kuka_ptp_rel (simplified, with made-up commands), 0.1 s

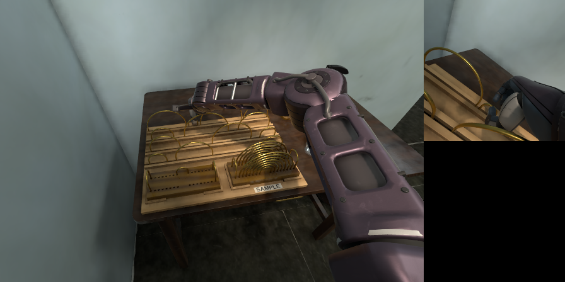R joints 97 20 -119 69 65 -39 74, 676 -61 795, 9 12 -99, 100 -2 9, 4, tips 15 27 90, 15 52 92, 5 37 62, -8 33 56, -17 33 50. Torso joints 521. Base. Head -12 46. Camera 130 -18 1244, 68 -14 -72, -20 -98 0

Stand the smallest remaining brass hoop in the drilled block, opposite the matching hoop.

PTP_REL {A1 -0.18, A2 -0.27, A3 0.07, A4 -0.46, A5 0.19, A6 -0.22, A7 -0.64}
GRIP(0.0)
